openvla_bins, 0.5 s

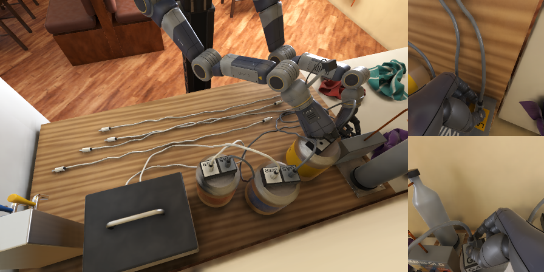R 390 -14 612, 72 31 61, 12 82 -56, 3, tips 18 34 124, 16 60 125, 6 45 62, -10 43 56, -22 42 51. L 596 -1 802, 66 74 10, 63 -48 -61, 2, tips 16 -35 124, 16 -60 126, 7 -45 62, -10 -43 56, -22 -42 51. Base. Camera 736, 0 -52 -85

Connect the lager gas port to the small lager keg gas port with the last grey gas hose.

130 125 124 133 117 135 20 124 101 139 123 154 139 128 127 134 128 126 135 128 127 133 127 126 130 120 128 117 21 125 156 140 123 100 140 127 129 135 128 129 133 128 129 131 128 128 128
